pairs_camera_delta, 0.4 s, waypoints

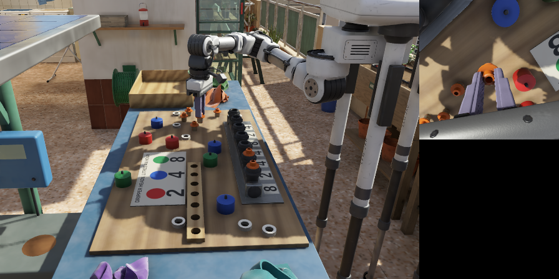R -32 -93 1197, -1 90 43, -38 39 -84, 16. Base. Camera 548, 0 -91 -42

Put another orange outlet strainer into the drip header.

position x=+102 y=+36 z=-117 rotation rx=-0.5 ry=+0.3 rz=-0.5 grip=-6
